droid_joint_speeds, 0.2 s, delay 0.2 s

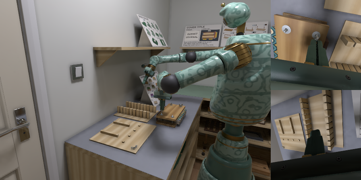R joints 88 9 -90 42 -92 68 3, 660 -28 230, 23 50 -84, 14 -87 -48, 0. L joints 66 34 -82 103 99 -105 12, 428 136 109, 1 -1 -100, 100 3 1, 2. Torso joints 407. Base. Camera 42 1115 507, 50 -83 -25, -85 -52 0

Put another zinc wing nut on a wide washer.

[0.00, 0.00, 0.00, 0.00, 0.00, 0.00, 0.00, 1.00, -0.02, 0.03, 0.00, 0.01, -0.02, 0.02, -0.03, 1.00, 0.000, 0.000, 0.000, 0.00]
